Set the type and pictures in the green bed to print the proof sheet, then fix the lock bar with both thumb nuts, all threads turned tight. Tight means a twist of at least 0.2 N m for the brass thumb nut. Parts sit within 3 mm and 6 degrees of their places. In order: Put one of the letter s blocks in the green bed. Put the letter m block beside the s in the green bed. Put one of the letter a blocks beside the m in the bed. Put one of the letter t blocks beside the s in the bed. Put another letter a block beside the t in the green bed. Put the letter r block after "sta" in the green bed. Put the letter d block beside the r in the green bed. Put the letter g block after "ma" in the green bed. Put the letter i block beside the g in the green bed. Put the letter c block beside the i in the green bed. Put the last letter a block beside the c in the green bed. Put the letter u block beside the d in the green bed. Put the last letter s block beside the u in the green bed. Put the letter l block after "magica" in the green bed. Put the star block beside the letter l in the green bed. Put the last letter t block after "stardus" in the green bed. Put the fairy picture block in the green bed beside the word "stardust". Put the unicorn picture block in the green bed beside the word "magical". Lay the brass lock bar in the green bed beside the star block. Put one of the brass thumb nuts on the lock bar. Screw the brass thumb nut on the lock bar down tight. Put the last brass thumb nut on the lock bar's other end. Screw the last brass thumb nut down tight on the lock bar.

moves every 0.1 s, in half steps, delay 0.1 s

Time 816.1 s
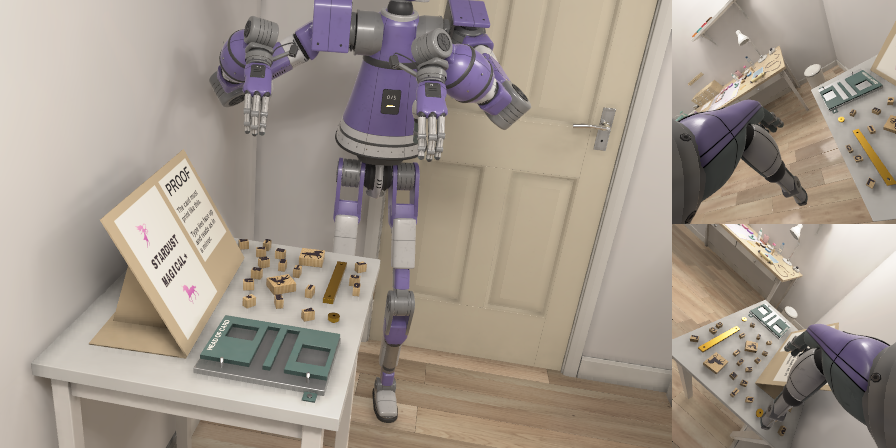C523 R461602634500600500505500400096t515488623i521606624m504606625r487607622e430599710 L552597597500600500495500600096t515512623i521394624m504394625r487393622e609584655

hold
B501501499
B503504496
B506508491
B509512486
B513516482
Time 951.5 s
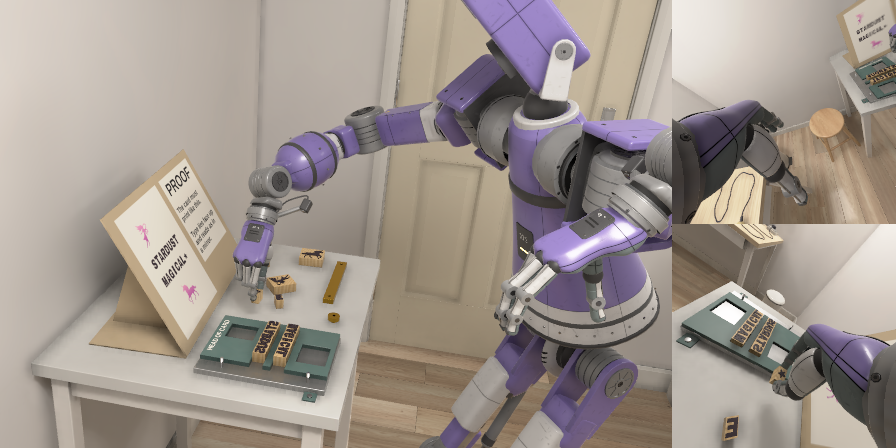C523 R473663540500600500486500401009t515531624i515565625m507544566r490541558e524596617 L572591417500600500599500517096t515512623i521394624m504394625r487393622e667566422

R528492416500408500500e444522405
R529496414500408500500
R529496414500408500500
R531502415502410501500
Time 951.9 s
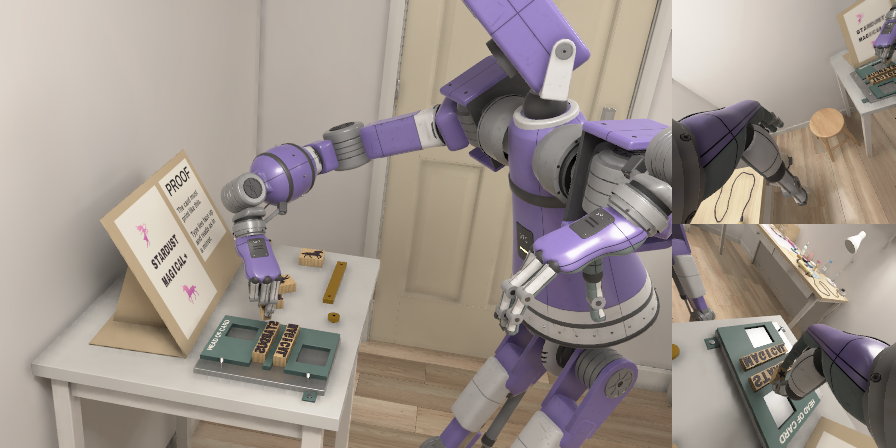C523 R479662522500600500550500414009t515531624i515565625m507544563r490542556e513601598 L572591417500600500599500517096t515512623i521394624m504394625r487393622e667566422

R530504417500410500500
R528510420500416500500
R528516427502422501500
R520514445502440501500e497488394
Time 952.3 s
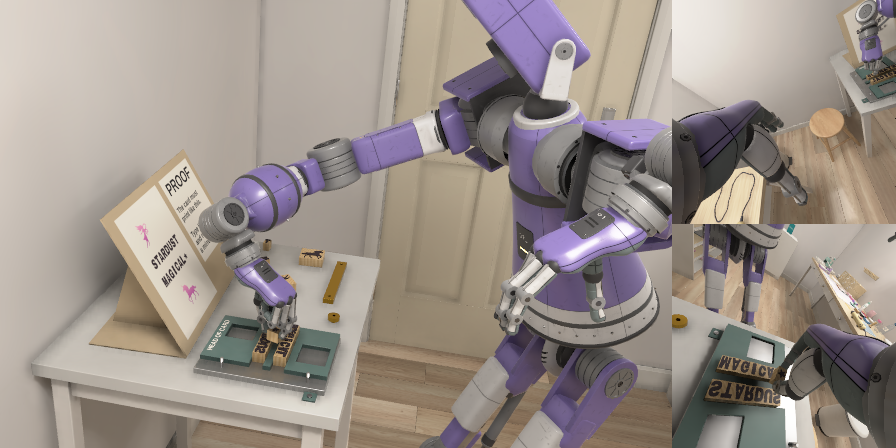C523 R485663505501600500592499460009t515531624i515565625m507544563r490542556e506603570 L572591417500600500599500517096t515512623i521394624m504394625r487393622e667566421

R513512464500458500500
R504506482499480502500
hold
hold
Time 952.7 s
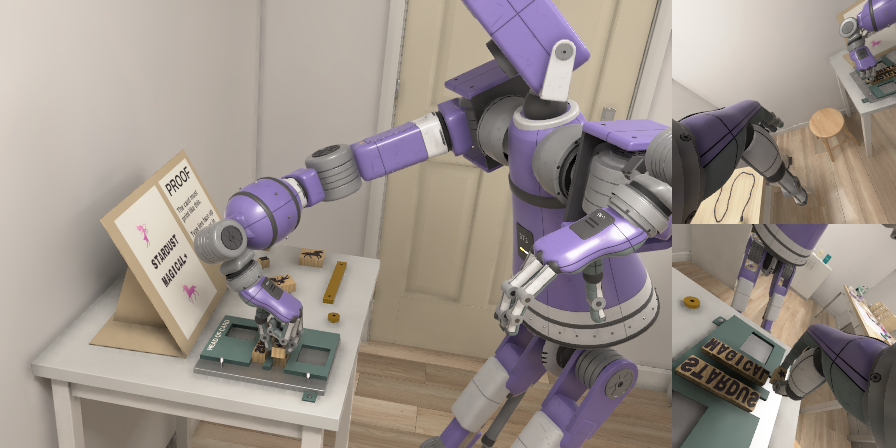C523 R488665498500600500599500485009t515531624i515565625m507544563r490542556e506601553 L572591417500600500599500517096t515512623i521394624m504394625r487393622e667566421

hold
R500516500
R500528500500498500500
R502530501
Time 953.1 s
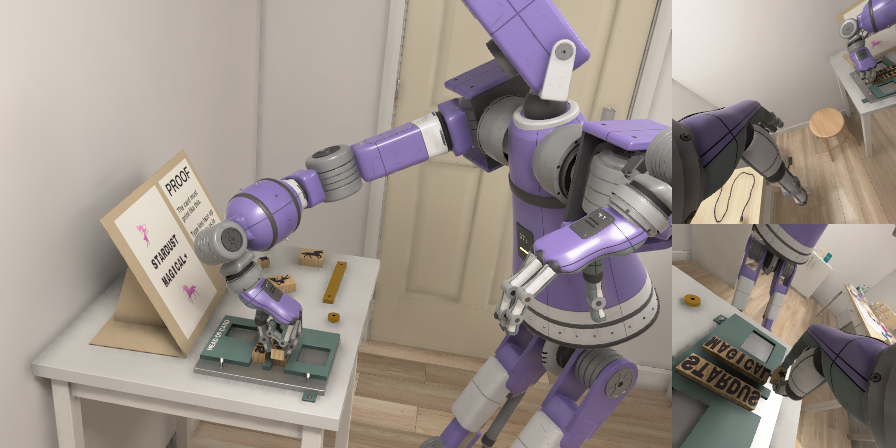C523 R488667498500600500599500485009t515531624i515565625m507544563r490542556e506602553 L572591417500600500599500517096t515512623i521394624m504394625r487393622e667566422

R499524502
R499520502
R502514501
R501508503
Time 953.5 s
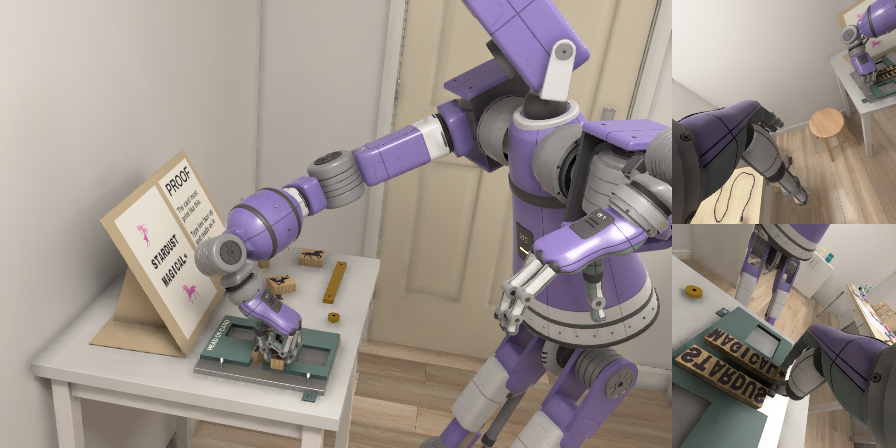C523 R488672499500600500599500486009t515531624i515565625m507544563r490542556e508604551 L572591417500600500599500517096t515512623i521394624m504394625r487393622e667566422

hold
hold
hold
R499502502t501505499i501495499r500501500
R502502501t500501500i500499500r500499500
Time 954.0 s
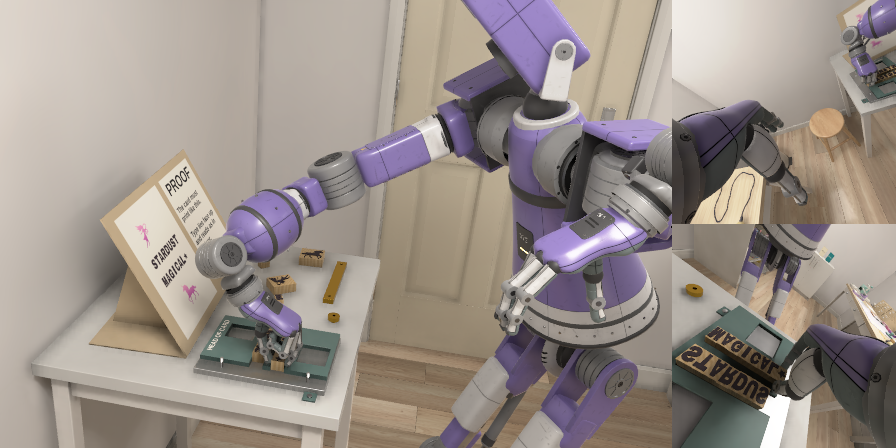C523 R488673499500600500599500486009t515531624i515565625m507544563r490542556e508604551 L572591417500600500599500517096t515512623i521394624m504394625r487393622e667566422

Rt500499500i500501500r500499500
R502498501t500498500i500502500r500499500
R500496500t500498500i500502500r500501500
R500492500t500498500i500503500
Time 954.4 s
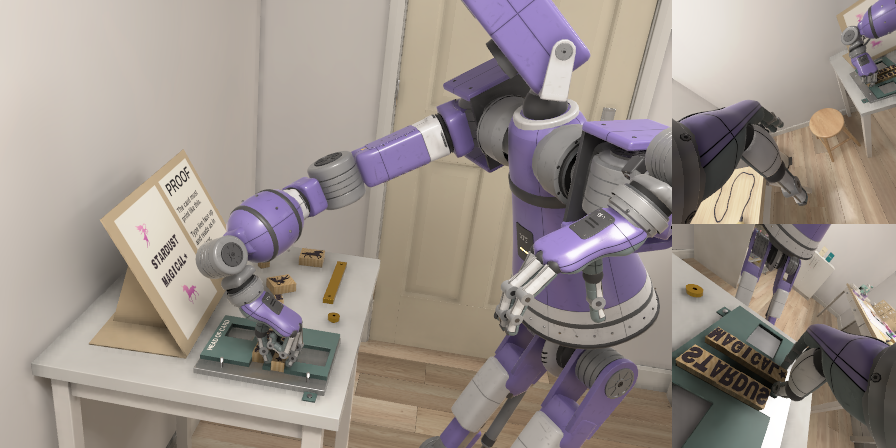C523 R488673499500600500599500485012t515528625i515567625m507544563r490541556e508604551 L572591417500600500599500517096t515512623i521394624m504394625r487393622e667566422

R500482500t500497500i500502500m500500502r500500502
R498474504500502500500i500501500m500499506r500499505
R484476519497512501500t500496500i500502500m500499507r500499505
R469486540493522501500i500502500m499499507r500499506
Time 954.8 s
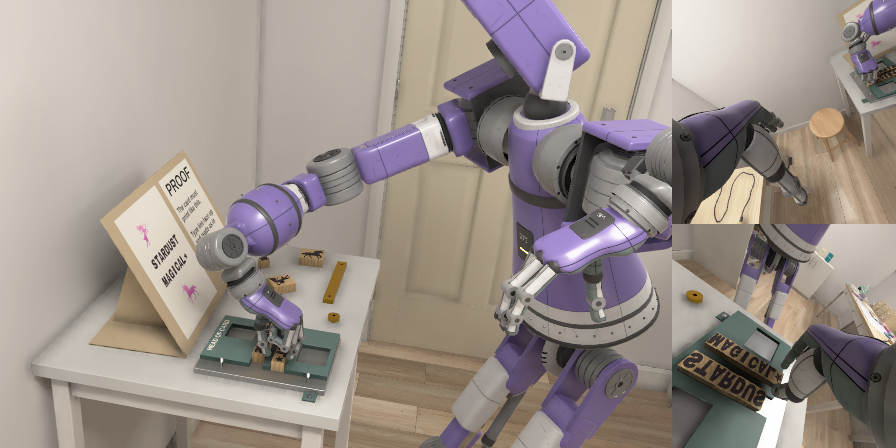C523 R488669500500600500599500484016t515525625i515569625m507543567r490541559e507603553 L572591417500600500599500517096t515512623i521394624m504394625r487393622e667566422

R450488573487538503500i500502500m499500502r500499505e493496599
R438486599484550505500m500500502r500499504e499494627
R434486619484556505500t500499500m500500502e512494642
R442492625486556506500r500500501e525496638
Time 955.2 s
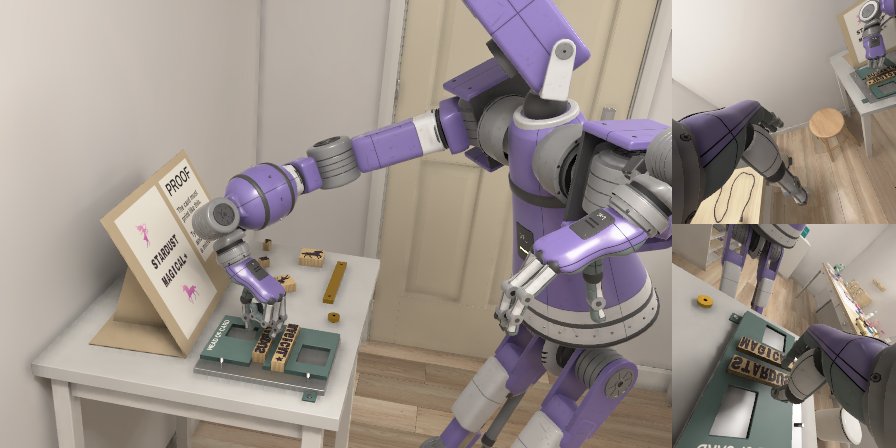C523 R477666515495600491590501456019t515523625i515571625m506543571r490540565e506602571 L572591417500600500599500517096t515512623i521394624m504394625r487393622e667566422

R454494624489554508500m500501502e537494628
R460496630491554509500e547488622
R468500632491552509500e553486613
R475500631492550507500e557482602
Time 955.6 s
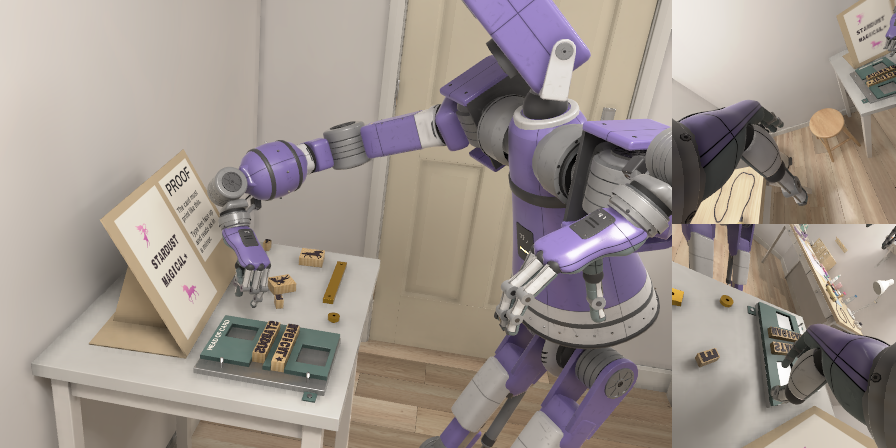C523 R467665542485598488566501425020t515522625i515572625m506543574r490540566e513601599 L572591417500600500599500517096t515512623i521394624m504394625r487393622e667566422

R483500628494548508500e559476592
R487500634496546509500e561470584
R494504629496542507500e558468571
R498504635496542507500
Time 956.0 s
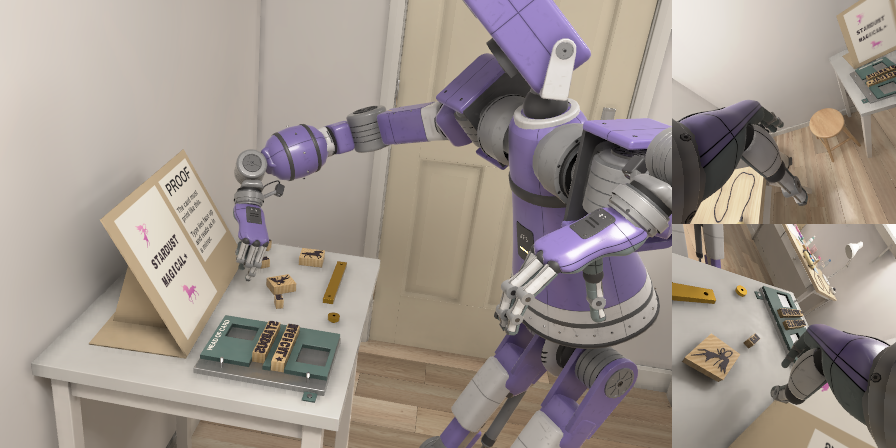C523 R463665569476596490537500407020t515522625i515572625m506543574r490540566e525596618 L573591417500600500599500517096t515512623i521394624m504394625r487393622e667566422

R504504631498540508500
R508506631498538508500
R513510631501538507500
R515510628501536507500
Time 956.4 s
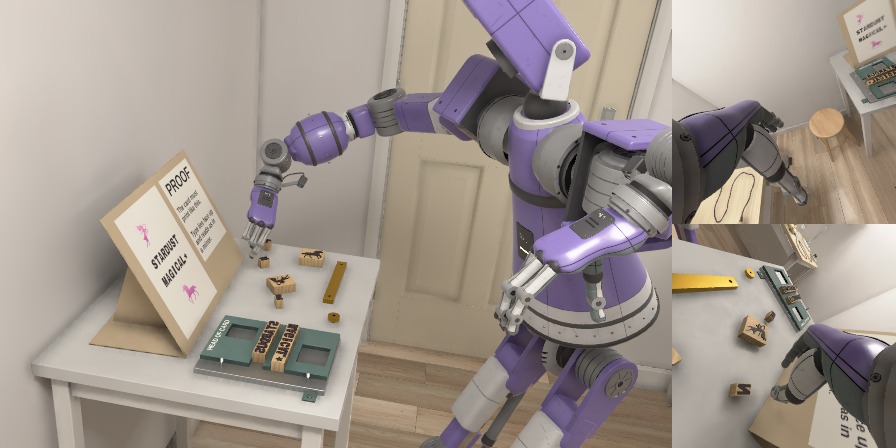C523 R464666598469595497509500400020t515522625i515572625m506543574r490540566e537588630 L572591417500600500599500517096t515512623i521394624m504394625r487393622e667566422

R516510620501532507500
R518512612501528507500
R515510581500520504500
R512508557500514504500
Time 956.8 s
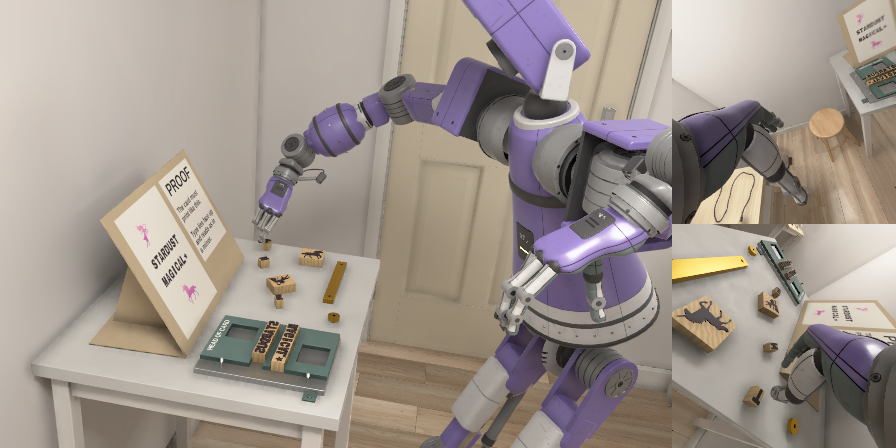C523 R467668622464593505487500401020t515522625i515572625m506543574r490540566e544581636 L572591417500600500599500517096t515512623i521394624m504394625r487393622e667566422

R506504528
R502502510502502501500
hold
hold
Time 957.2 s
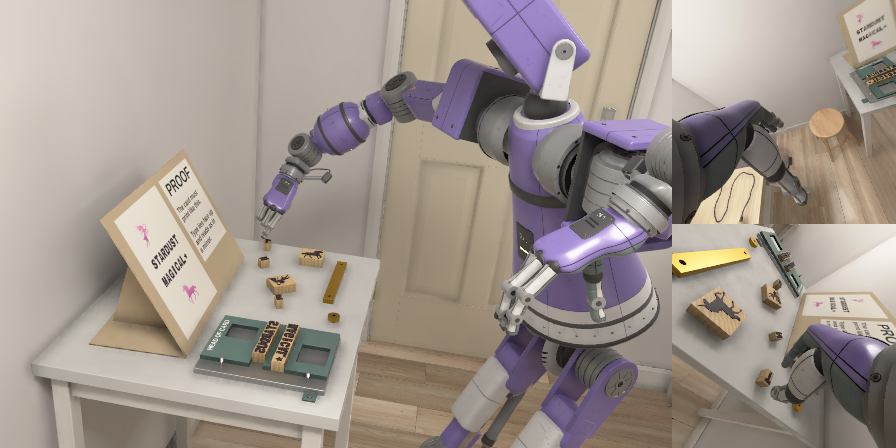C523 R468668627463593507483500402020t515522625i515572625m506543574r490540566e545580636 L572591417500600500599500517096t515512623i521394624m504394625r487393622e667566422

hold
hold
R501500498
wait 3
R502518501
R501534503
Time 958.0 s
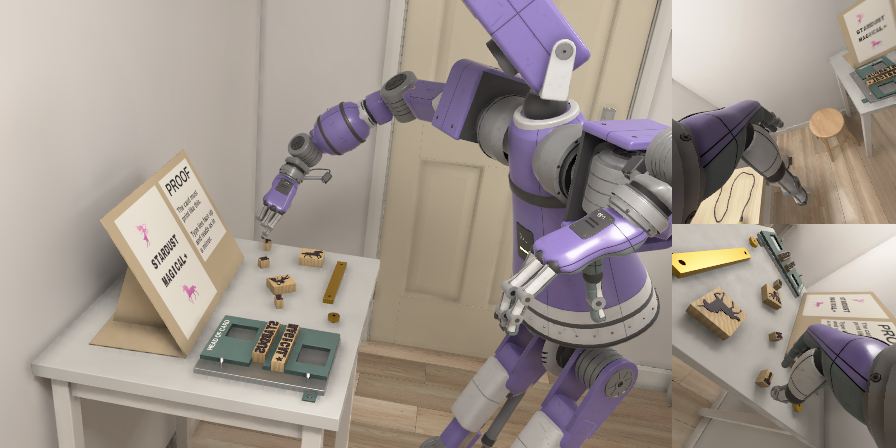C523 R468668627463593507483500402020t515522625i515572625m506543574r490540566e545580636 L572591417500600500599500517096t515512623i521394624m504394625r487393622e667566422

R502538501
R500526500500502500500t500503500i500497500
R500516500t500506500i500495500
R500508500i500495500
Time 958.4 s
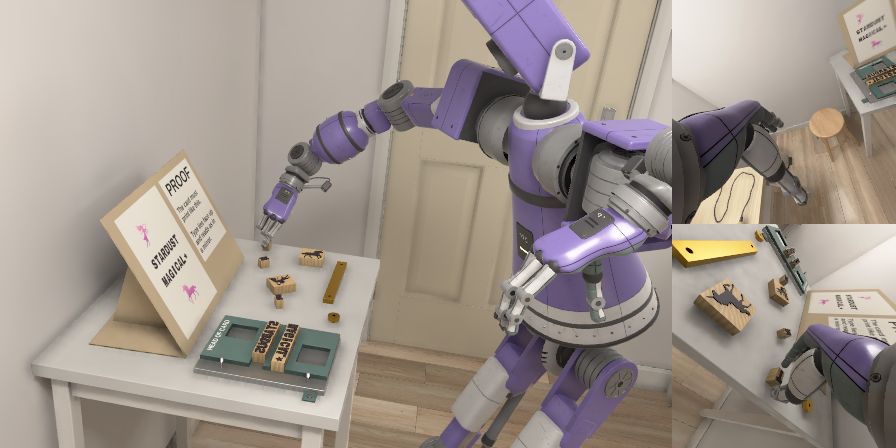C523 R469675627463593507482500402020t515523625i515571626m506543574r490540566e544585635 L572591417500600500599500517096t515512623i521394624m504394625r487393622e667566422

Rt500505500i500494500
R500502500t500505500i500494500
Ri500494500
Rt500503499i500496499
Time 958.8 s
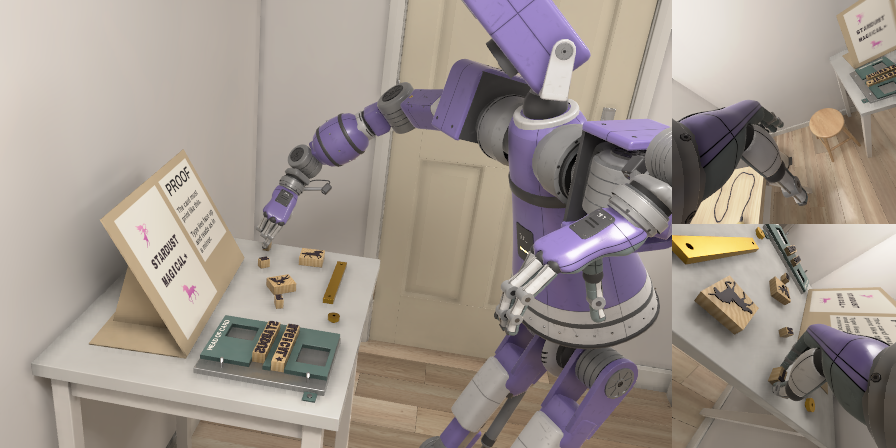C523 R469676627463593507482500402011t515529625i515565626m507543574r490540566e544586635 L572591417500600500599500517096t515512623i521394624m504394625r487393622e667566422

R500498500t501507498i501493498m500500498r500500499
R499492502t502511496i502489496m500500497r500500497
R500482500t502512496m500500497
R500466500t501513496i502488496m500500497r500500497
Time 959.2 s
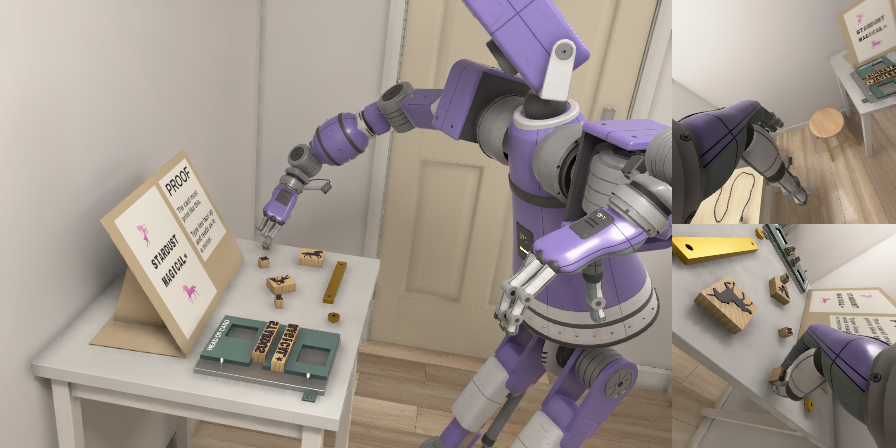C523 R469675627463593507482500402009t515529624i515564625m507544572r490540564e544586635 L572591417500600500599500517096t515512623i521394624m504394625r487393622e667566422

R500456496500498500500m500500497r500500497
R497462479500490500500m500500497
R494478454498480499500t501512497m500500497r500500497
R489486419498468499500
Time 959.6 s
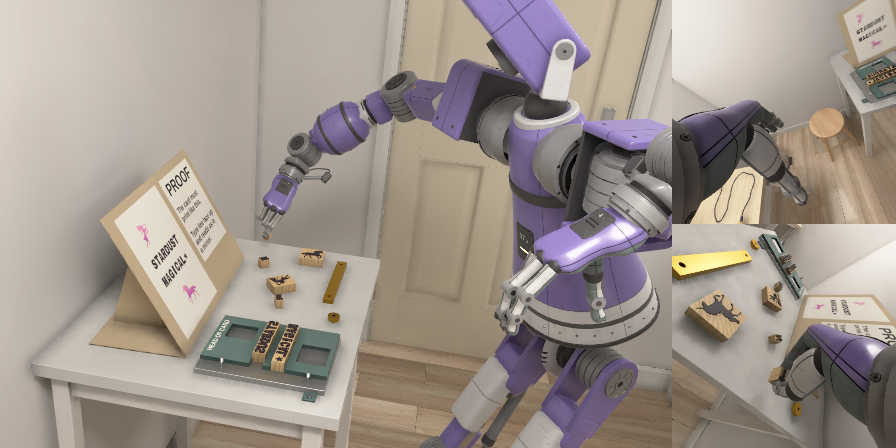C523 R468668624463593505487500401009t515530624i515564625m507544568r490540560e545580636 L573591417500600500599500517096t515512623i521394624m504394625r487393622e667566422

R485484390500458500500m500500497r500501497
R485482377500452500500
R487484377500454500500m500500497r500501498
R491488375500454500500
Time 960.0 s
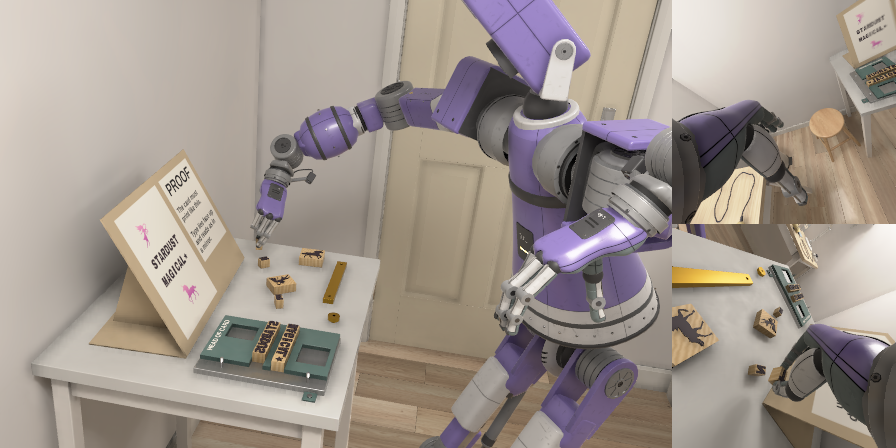C523 R466664602463593494516500401009t515530624i515564625m507544565r490541557e541585634 L572591417500600500599500517096t515512623i521394624m504394625r487393622e667566421

R494490372500454500500e455538460
R497492371498454499500m500501499r500502499e450536453
R500492375500454500500
R503496372500454500500
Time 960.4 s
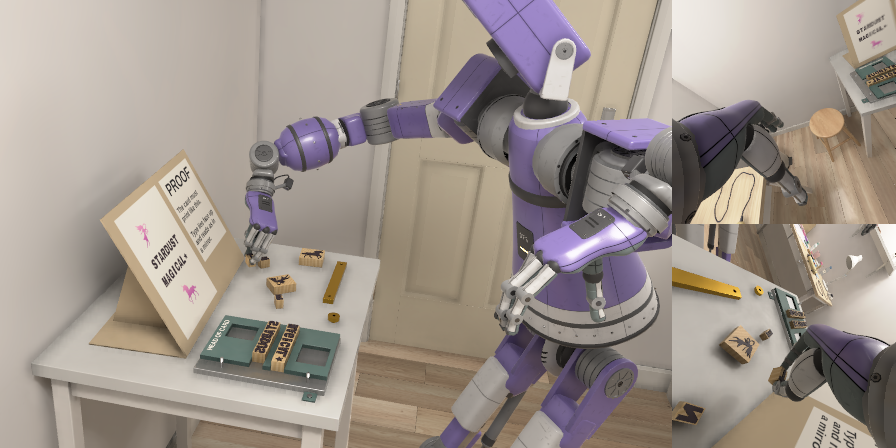C523 R465662575467593482548500412009t515530624i515564625m507544563r490543556e533593626 L572591417500600500599500517096t515512623i521394624m504394625r487393622e667566422

R505496373500456500500
R510498373498456499500
R514498377500456500500
R518500375500456500500e450518412
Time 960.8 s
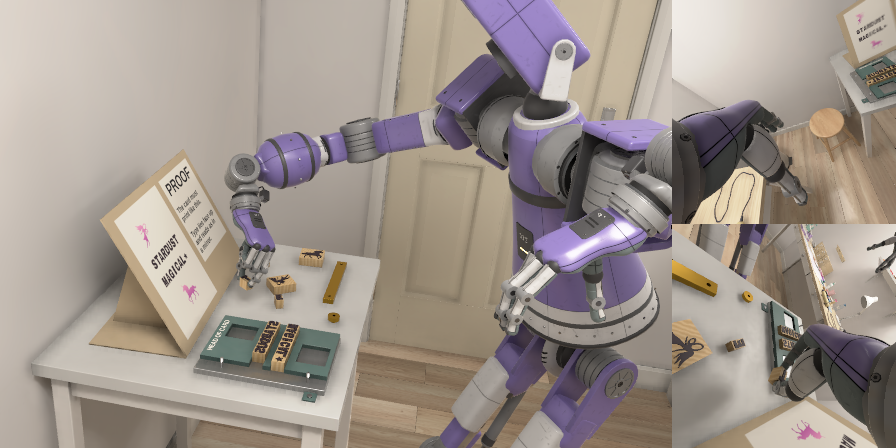C523 R466662548475593472573500432010t515530624i515564625m507545563r490543556e522601612 L572591417500600500599500517096t515512623i521394624m504394625r487393622e667566421

R521502372500456500500e451512404
R525504378500458500500
R530508381500458500500
R533512389500460500500
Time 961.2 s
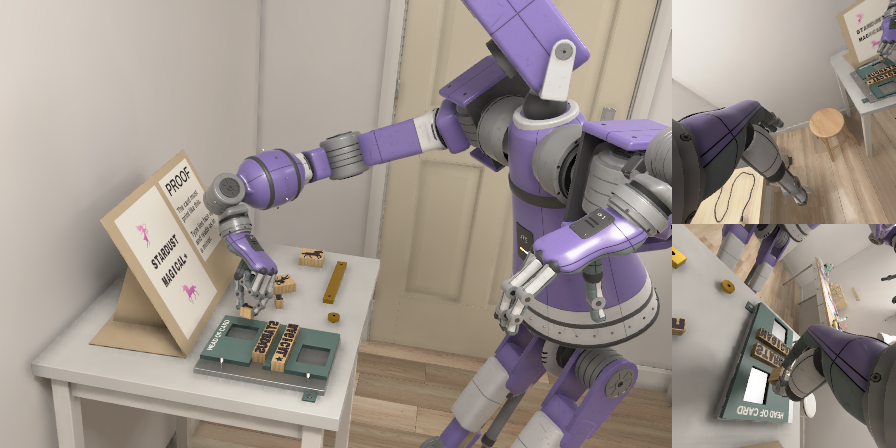C523 R471662522485593466591500459010t515530624i515564625m507545563r490543556e512605592 L572591417500600500599500517096t515512623i521394624m504394625r487393622e667566421

R532514400500462500500
R525512423500470500500
R519510449502480501500
R510506476
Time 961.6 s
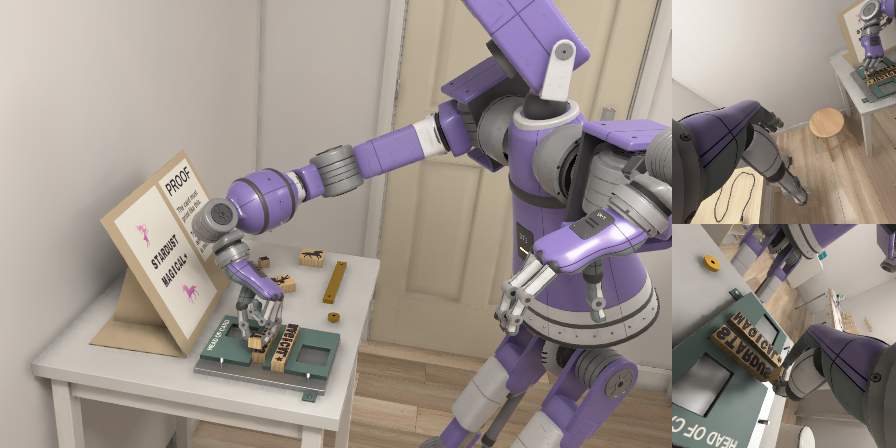C523 R478665503494593463598500482010t515530624i515564625m507545563r490543556e508606571 L572591417500600500599500517096t515512623i521394624m504394625r487393622e667566421

R504502493
hold
hold
R500514500
